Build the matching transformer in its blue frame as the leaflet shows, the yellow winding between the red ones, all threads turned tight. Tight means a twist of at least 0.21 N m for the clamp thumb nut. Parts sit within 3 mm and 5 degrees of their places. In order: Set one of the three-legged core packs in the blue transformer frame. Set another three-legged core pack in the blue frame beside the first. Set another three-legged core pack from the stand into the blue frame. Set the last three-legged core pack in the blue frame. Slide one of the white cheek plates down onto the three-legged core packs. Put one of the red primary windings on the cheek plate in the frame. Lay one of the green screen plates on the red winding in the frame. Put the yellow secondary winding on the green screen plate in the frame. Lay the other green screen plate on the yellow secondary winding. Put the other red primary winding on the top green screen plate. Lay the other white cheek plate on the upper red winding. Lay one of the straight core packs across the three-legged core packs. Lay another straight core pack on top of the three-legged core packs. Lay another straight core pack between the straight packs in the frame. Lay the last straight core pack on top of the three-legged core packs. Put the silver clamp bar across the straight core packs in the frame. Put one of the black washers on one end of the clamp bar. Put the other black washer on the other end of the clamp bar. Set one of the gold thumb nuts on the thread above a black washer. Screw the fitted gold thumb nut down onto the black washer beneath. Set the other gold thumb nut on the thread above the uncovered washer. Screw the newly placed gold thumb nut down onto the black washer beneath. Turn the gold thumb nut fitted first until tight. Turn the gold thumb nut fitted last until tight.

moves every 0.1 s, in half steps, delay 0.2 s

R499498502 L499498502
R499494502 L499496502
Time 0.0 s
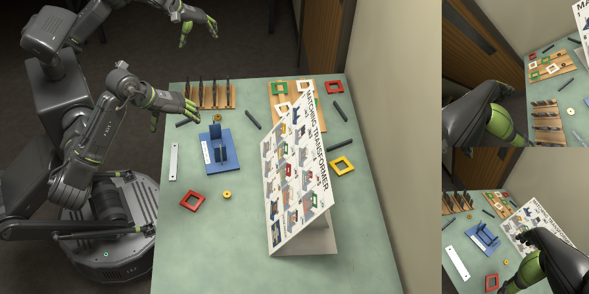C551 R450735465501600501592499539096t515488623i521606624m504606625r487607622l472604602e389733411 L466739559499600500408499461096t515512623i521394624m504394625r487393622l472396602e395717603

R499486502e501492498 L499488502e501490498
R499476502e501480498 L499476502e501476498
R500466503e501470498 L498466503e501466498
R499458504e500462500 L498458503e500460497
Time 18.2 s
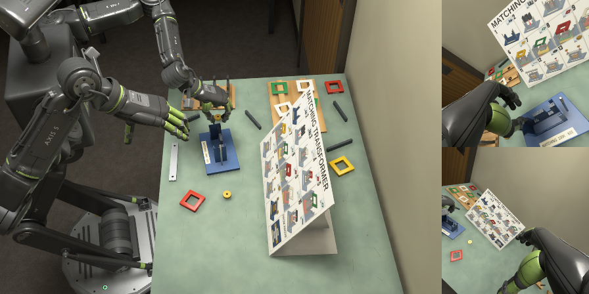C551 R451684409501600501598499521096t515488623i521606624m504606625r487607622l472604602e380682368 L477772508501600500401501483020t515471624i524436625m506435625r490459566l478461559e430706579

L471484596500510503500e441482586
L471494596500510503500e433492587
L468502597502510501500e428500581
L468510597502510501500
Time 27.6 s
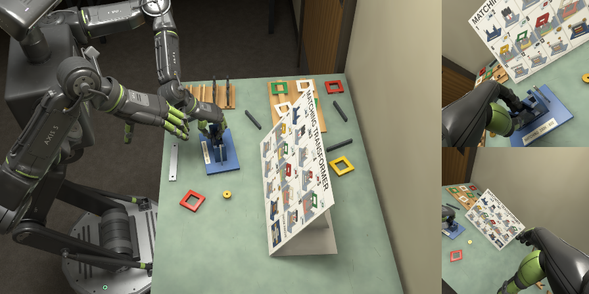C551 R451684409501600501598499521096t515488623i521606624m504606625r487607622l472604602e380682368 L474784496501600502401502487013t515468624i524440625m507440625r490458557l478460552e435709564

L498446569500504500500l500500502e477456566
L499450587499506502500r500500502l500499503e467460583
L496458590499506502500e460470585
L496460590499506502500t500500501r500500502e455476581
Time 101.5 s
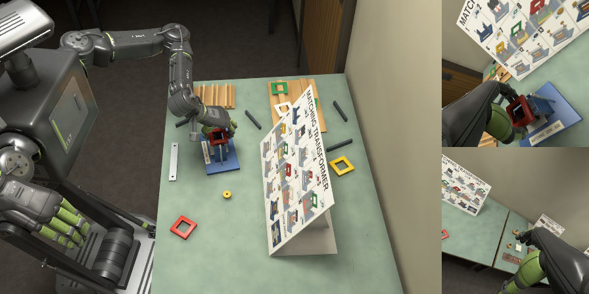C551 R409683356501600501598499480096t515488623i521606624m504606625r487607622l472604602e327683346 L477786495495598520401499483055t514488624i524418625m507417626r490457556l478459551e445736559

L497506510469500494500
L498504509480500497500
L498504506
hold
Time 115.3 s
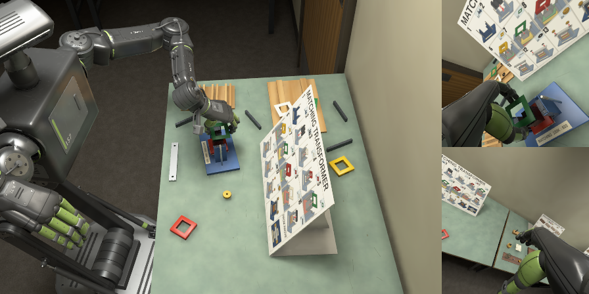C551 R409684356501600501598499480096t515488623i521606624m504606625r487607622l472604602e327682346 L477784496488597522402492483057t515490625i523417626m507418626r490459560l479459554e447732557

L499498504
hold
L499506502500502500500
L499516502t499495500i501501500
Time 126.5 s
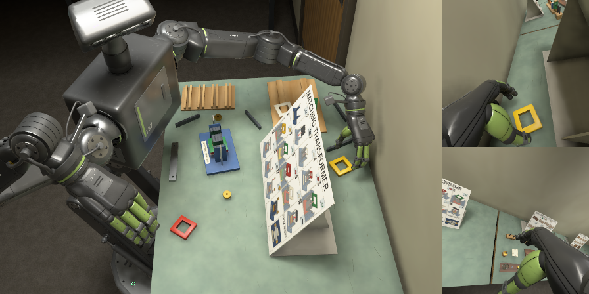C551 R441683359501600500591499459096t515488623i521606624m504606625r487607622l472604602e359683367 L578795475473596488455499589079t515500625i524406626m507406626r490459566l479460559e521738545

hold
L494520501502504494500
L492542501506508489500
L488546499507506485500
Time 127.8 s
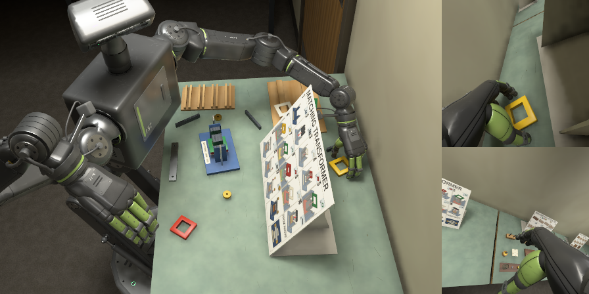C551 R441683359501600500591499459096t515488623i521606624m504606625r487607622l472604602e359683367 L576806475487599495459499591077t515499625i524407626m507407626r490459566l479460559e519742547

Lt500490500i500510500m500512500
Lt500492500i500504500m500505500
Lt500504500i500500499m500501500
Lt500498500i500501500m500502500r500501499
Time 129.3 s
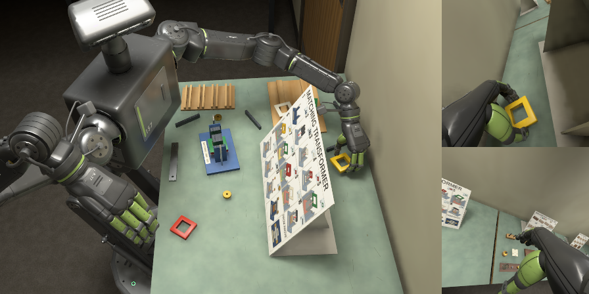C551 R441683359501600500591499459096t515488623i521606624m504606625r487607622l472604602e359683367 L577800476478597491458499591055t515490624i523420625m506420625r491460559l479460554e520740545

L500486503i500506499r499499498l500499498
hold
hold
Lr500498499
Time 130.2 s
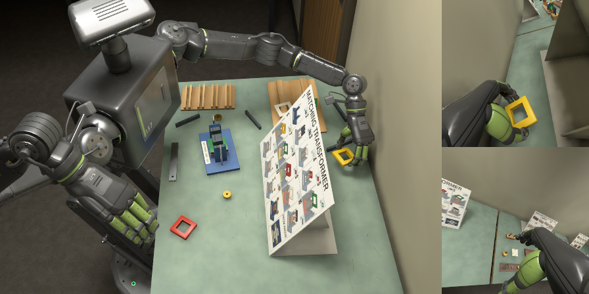C551 R441683359501600500591499459096t515488623i521606624m504606625r487607622l472604602e359683367 L578796476473596489458499591055t515490624i524420625m506420625r490457555l478459551e521739543

hold
L489454501e503476522
L480414503e502458540
L476394505
L475396503
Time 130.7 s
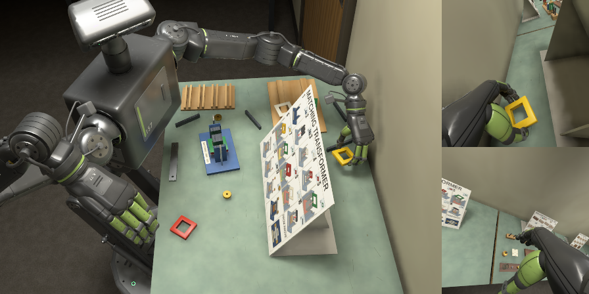C551 R441684359501600500591499459096t515488623i521606624m504606625r487607622l472604602e359683367 L577790476473596489458499591055t515490624i524420625m506420625r490457556l478459551e521735548

L476396502
L479394501
L478396503t502487500i500505500
L476396502e500458513
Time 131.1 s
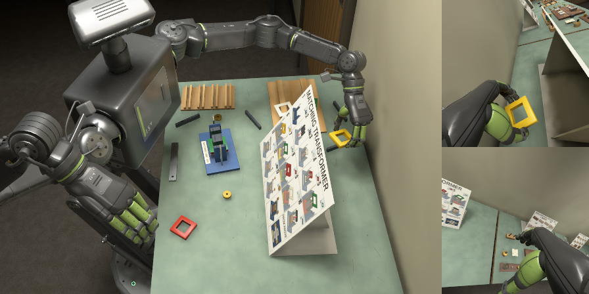C551 R441683359501600500591499459096t515488623i521606624m504606625r487607622l472604602e359683367 L572768476473596489458499591055t515490624i524420625m506420625r490457556l478459551e521726554

L473396502e503452510
L469398501
L456406501
L442412496
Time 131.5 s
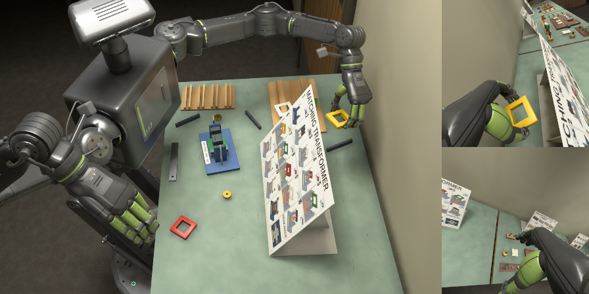C551 R441684359501600500591499459096t515488623i521606624m504606625r487607622l472604602e359683367 L567747476473596489458499591055t516490625i524419625m507420625r490457556l478459551e521717557

L429432494502494501500
L422450493502488501500
L420468492503478500500
L423480491504470498500
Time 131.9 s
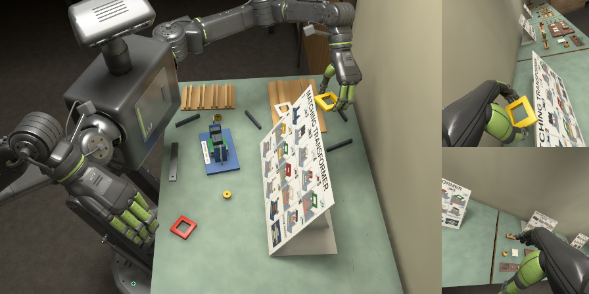C551 R441683359501600500591499459096t515488623i521606624m504606625r487607622l472604602e359683367 L555730475473596488455498589055t516490625i524419625m507420625r490457555l478459551e519712561

L425490490506466499500
L425496490504466501500t500488499
L425498490504466501500e494478508
L425498490504466501500e498472499
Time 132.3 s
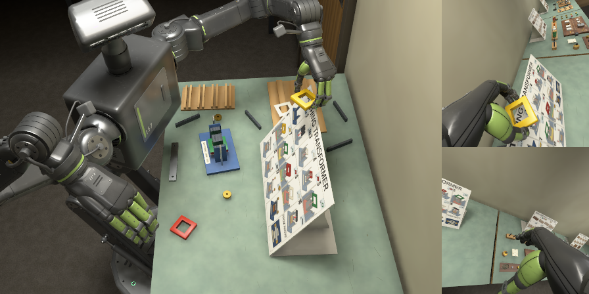C551 R441683359501600500591499459096t515488623i521606624m504606625r487607622l472604602e359683367 L539727473477596486437496578055t516490625i524419625m507420625r490457555l478459551e516709566

L425504490504466501500
L427514490506466502500
L440528486506466502500
L457544487506466502500
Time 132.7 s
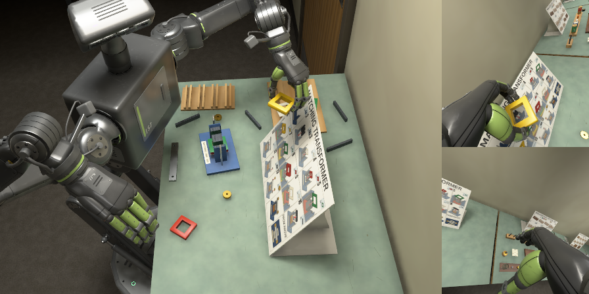C551 R441683359501600500591499459096t515488623i521606624m504606625r487607622l472604602e359683367 L523728470482597485420494559055t516490625i524420625m507420625r490457555l478459551e516704564

L485560491506466502500
L510568493505466504500
L528570496503468502500
L536564500503474502500
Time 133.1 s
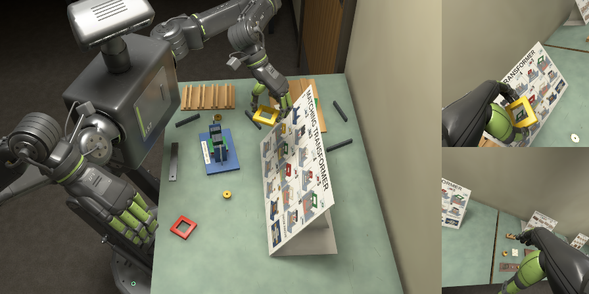C551 R440683359501600500591499459096t515488623i521606624m504606625r487607622l472604602e359683367 L516738468485598485408491537055t516490625i524420625m507420625r490457555l478459551e520705557

L524538501502486501500
L509512502
L500498503
hold
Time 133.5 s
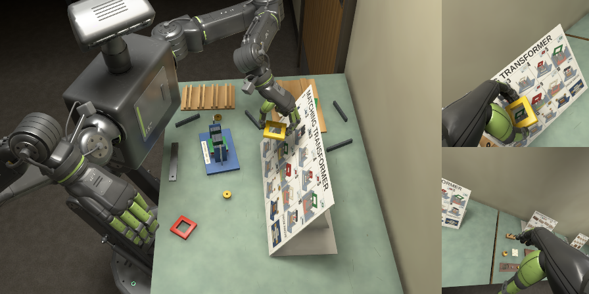C551 R441683359501600500591499459096t515488623i521606624m504606625r487607622l472604602e359683367 L522750467486598485403489522055t516490625i524420625m507420625r490457556l478459551e522710555

hold
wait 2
L499496502
hold
hold
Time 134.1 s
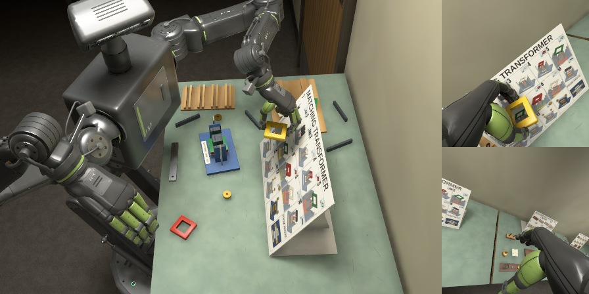C551 R441683359501600500591499459096t515488623i521606624m504606625r487607622l472604602e359683367 L522749467486598485403489522055t516490625i524420625m507420625r490457556l478459551e522710555

hold
B497498502
B488492509
B476484519
B464476528
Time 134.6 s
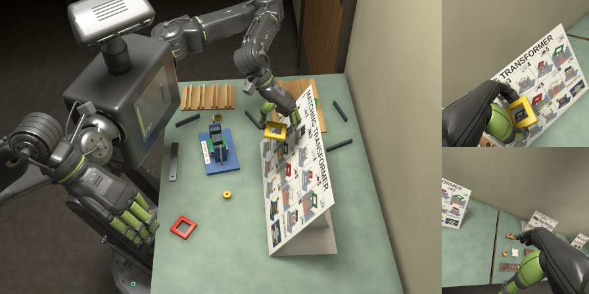C551 R441683359500600500592500460096t515488623i521606624m504606625r487607622l472604602e358683366 L521750468485598484403489522055t516490625i524420625m507420625r490457556l478459551e519710555

B456470534
B452467538
B452467538
B456470535
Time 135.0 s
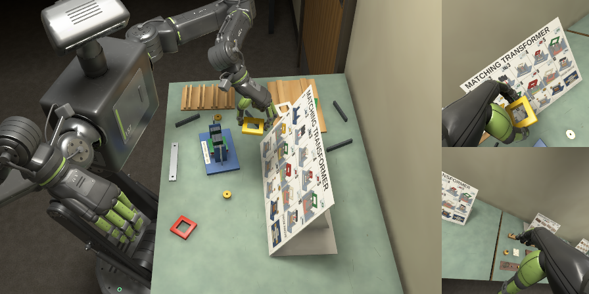C551 R429683359501600500595499469096t515488623i521606624m504606625r487607622l472604602e348683357 L499749474488598483401490512055t516490625i524420625m507420625r490457556l478459551e490709561

B464475529
B474482521
B486491511
hold
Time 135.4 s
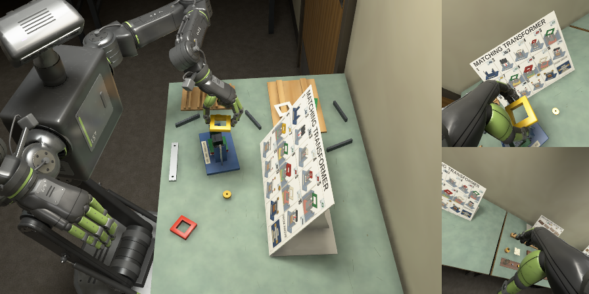C551 R421683355501600501597499478096t515488623i521606624m504606625r487607622l472604602e341682348 L480749477490598482401490503055t516490625i524420625m507420625r490457556l478459551e463710563

hold
L506500505
hold
hold
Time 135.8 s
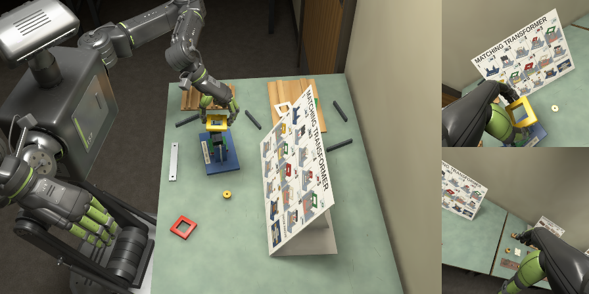C551 R423683357500600500598500478096t515488623i521606624m504606625r487607622l472604602e340682347 L481750478489598482401489503055t516490625i524420625m507420625r490457555l478459551e462710564

Lt499488499
hold
hold
hold
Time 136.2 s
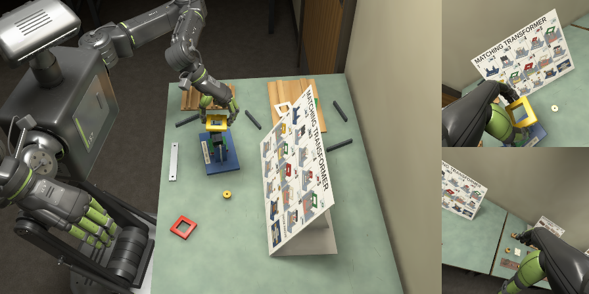C551 R421683356501600501598499478096t515488623i521606624m504606625r487607622l472604602e340683347 L479749477489598482401490503055t515490625i524420625m507420625r490457555l478459551e462710563

L500530520506496499500
L496560538512492501500
L495574546518488503500
L496574545520484503500
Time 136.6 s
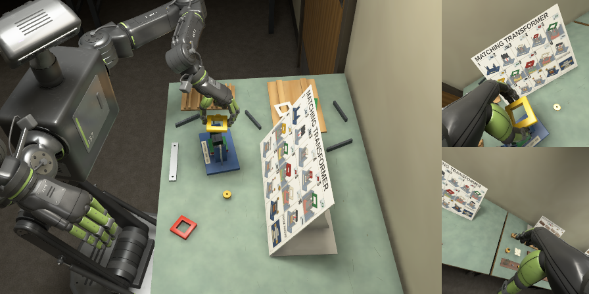C551 R422684356501600501598499478096t515488623i521606624m504606625r487607622l472604602e340683347 L479756481489598486401489500055t514490625i524420625m507420625r490457555l478459551e461712565

L495574542522484501500t501487499
L497574540520486503500e502524494
L497574543519488505500e497526500
L497568540516490502500e496524502
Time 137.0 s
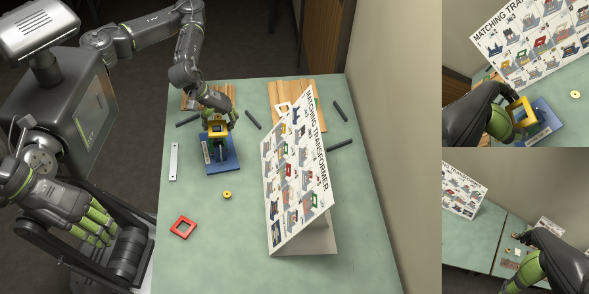C551 R422683356501600501598499478096t515488623i521606624m504606625r487607622l472604602e340683347 L479772491488599500402488487055t515490625i524420625m507420625r490457555l478459551e461718565

L496542528509494502500
L499514512
hold
hold
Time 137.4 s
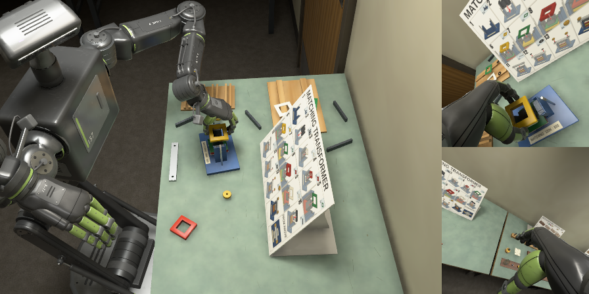C551 R422683356501600500598499478096t515488623i521606624m504606625r487607622l472604602e340683347 L478782497486599507403487482055t515490625i524420625m507420625r490457555l478459551e460722565

hold
Lt502488499m499507499
L499502502495500496500
L496510502488502493500
L495512504485502493500
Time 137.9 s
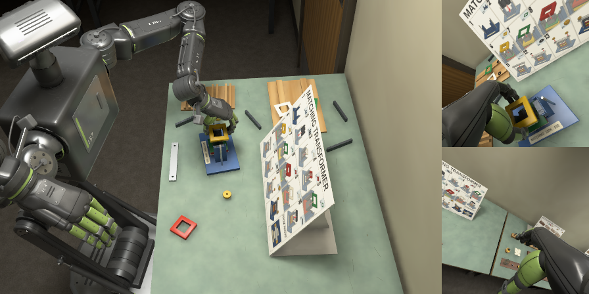C551 R422683356501600501598499478096t515488623i521606624m504606625r487607622l472604602e340683347 L478782496487599505402488482055t516490625i524420625m506420626r490457555l478459551e460722566

L498510503
L499506502
L501502498
L500500497
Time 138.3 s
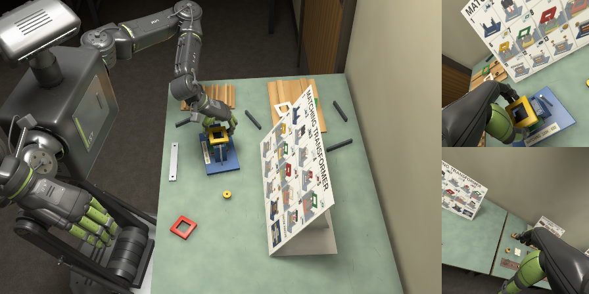C551 R421683356501600500598499478096t515488623i521606624m504606625r487607622l472604602e340683347 L478785497490599499402490483055t516490625i524420625m506420626r490457555l478459551e457724569

L498502499
L496502502
L492502501500500497500
L490500500499502492500t500488499i500506499m500506499
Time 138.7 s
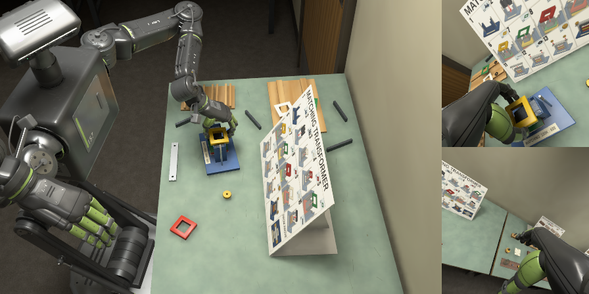C551 R422683356501600500598499478096t515488623i521606624m504606625r487607622l472604602e340683347 L478786496490599499402490483055t516490625i524420625m506420626r490457555l478459551e457724569

L492500501496502482500
L494500505492502481500
L494500508487500487500
L497502510479500494500
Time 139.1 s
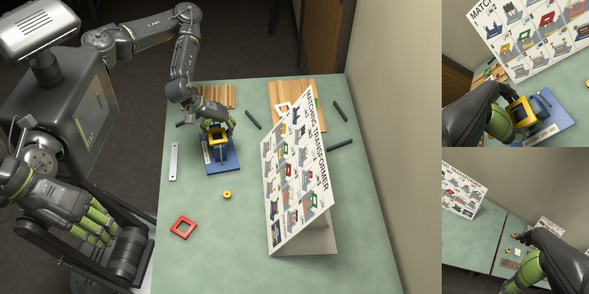C551 R422683356501600501598499478096t515488623i521606624m504606625r487607622l472604602e340683347 L477786496500600496401499485055t515490625i524420625m506420626r490457555l478459551e456726570

L499506512471500495500
L499506512472500496500
hold
L499498502496500499500
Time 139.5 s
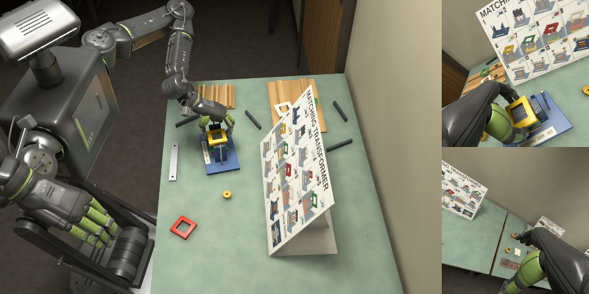C551 R421683356501600501598499478096t515488623i521606624m504606625r487607622l472604602e340683347 L476787498503598479401500484055t515490625i524420625m506420626r490457555l478459551e447726579

hold
hold
L500504500502502501500
L500510500503504502500
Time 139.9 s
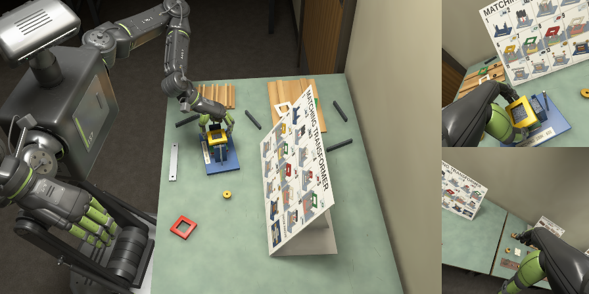C551 R421683356501600501598499478096t515488623i521606624m504606625r487607622l472604602e340683347 L476787497504597477401500484055t515490625i524420625m506420626r490457555l478459551e446726580

L500520500
L500526500
L500524500e504504498
L499518502t500491500i499504500m500505499
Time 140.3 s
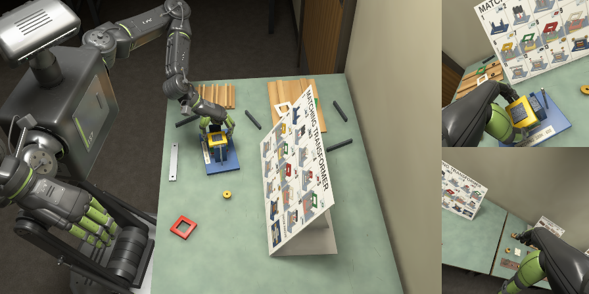C551 R421683356501600500598499478096t515488623i521606624m504606625r487607622l472604602e340683347 L476792497502598478401499486055t515490625i524420625m506420626r490457555l478459551e446728579

L499510502t500497500i500501500m500502500
Lt500501500i500499500m500499500
Lt500503500i500497500m500497500
L499508504499500502500t500505500i500495500m500495500
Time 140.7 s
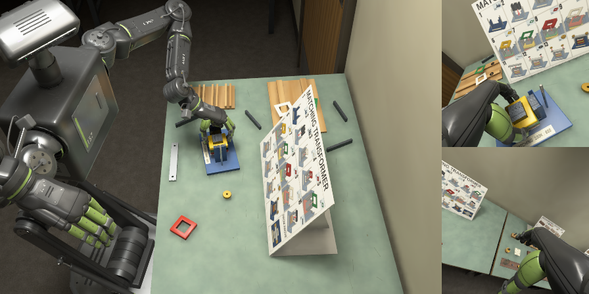C551 R421683356501600501598499478096t515488623i521606624m504606625r487607622l472604602e340683347 L477793497503598479401500487057t515492625i524419625m506419626r490457555l478459551e447728579

Li500493500m500493500r500502504l501502502
Lt500501500i500495500r500504506l500502505
Lr500501508
L500502507r500501508
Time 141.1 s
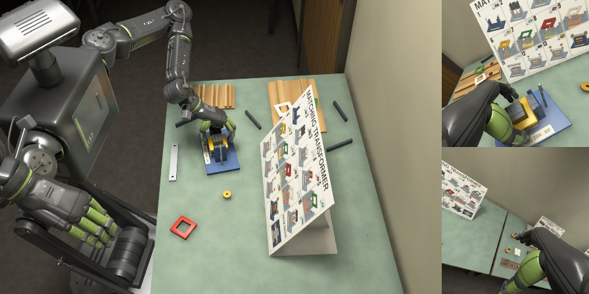C551 R421683356501600501598499478096t515488623i521606624m504606625r487607622l472604602e340683347 L476794497503598479401500487068t515496625i524413625m506412626r490459558l479460553e447728578

L500494507r500501508l500499503
L500478507r500500508l500499503
L501448506r500498507l500500502
L506422505t500502500i500498500m500499500r500499501l501501502
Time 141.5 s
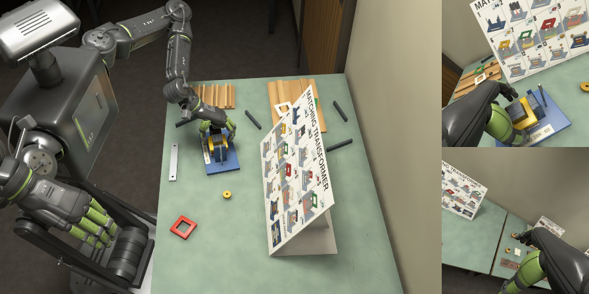C551 R422683356501600501598499478096t515488623i521606624m504606625r487607622l472604602e340682347 L476792497503598479401500487068t515495625i524412625m506412626r490461568l478460557e447728579

L536430522502504501500r500500497
L570452541504508501500t500501500i500499500r500500495
L590468554506510499500r500500498
L596476556506510499500r500500499
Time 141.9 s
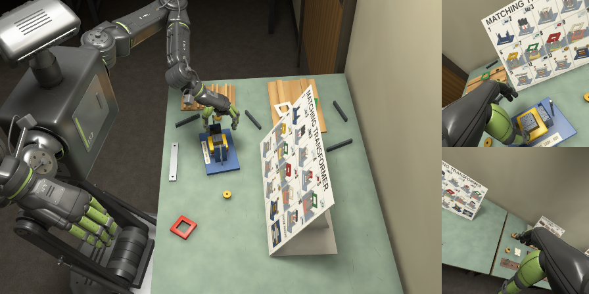C551 R421683356501600501598499478096t515488623i521606624m504606625r487607622l472604602e340683347 L484779502501598480401499489070t515496625i524410625m506411626r490460567l479461559e443720583

L596486556507510500500e491482508
L594490555508512499500e499486502
L594494555507512498500e503492500
L593498556507510498500e510496493
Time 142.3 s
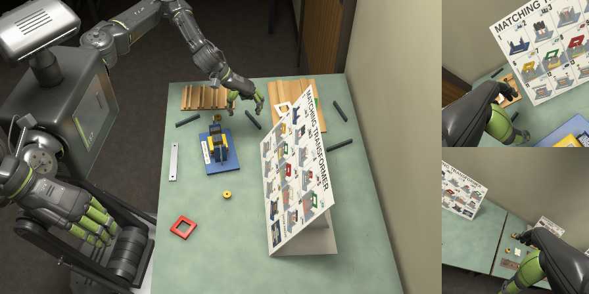C551 R421683356501600500598499478096t515488623i521606624m504606625r487607622l472604602e340683347 L504775513500599485400499497070t515496625i524410625m506411626r490460567l479461559e440717586

L591498555507510498500e521496486
L594496555507512498500
L594498555508512496500
L591498555508510496500
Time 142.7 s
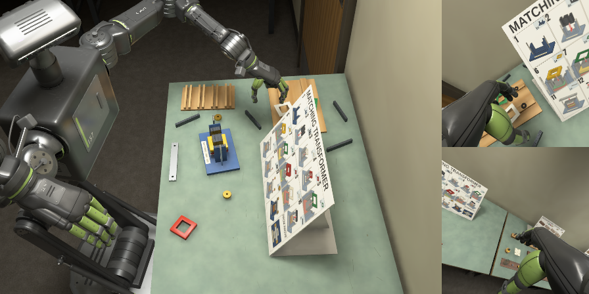C551 R422684356501600500598499478096t515488623i521606624m504606625r487607622l472604602e340683347 L525775525499599489400500506070t515496625i524410625m506411626r490460567l479461559e444716583

L590504554508510499500
L591510552508510499500
L587528551508512496500
L576550546508512496500
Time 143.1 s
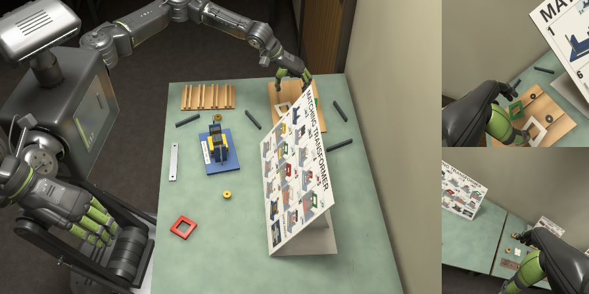C551 R422683356501600500598499478096t515488623i521606624m504606625r487607622l472604602e340683347 L545776537499600495401500514070t515496625i524410625m506411626r490460567l479461559e453717575

L554576534508510496500
L533588520507508498500
L511560511504504498500
L500522503
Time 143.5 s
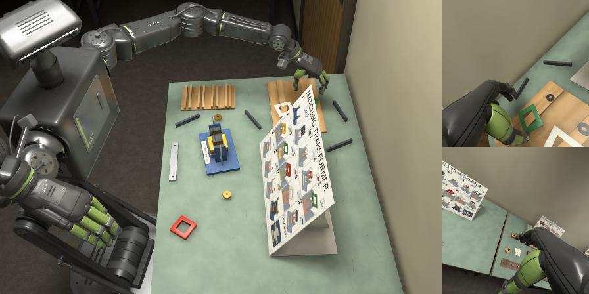C551 R422683356501600500598499478096t515488623i521606624m504606625r487607622l472604602e340683347 L558791544501600500402501521070t515496625i524410625m506411626r490460567l479461559e461726563

hold
hold
hold
hold
